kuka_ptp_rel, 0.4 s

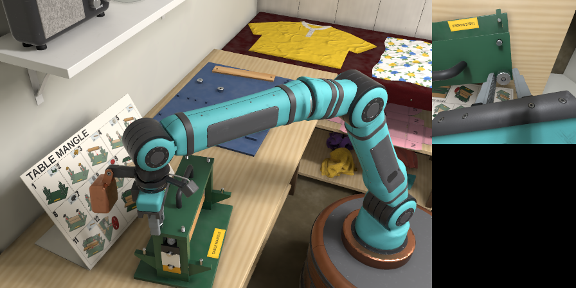R joints -48 25 64 0 91 34, 632 626 202, 0 0 -100, -23 97 0, 33. Base. Camera 299 1205 934, 25 -75 -61, -94 -33 1

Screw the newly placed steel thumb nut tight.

PTP_REL {A1 -0.14, A2 0.21, A3 -0.35, A4 -0.33, A5 0.49, A6 -42.65}
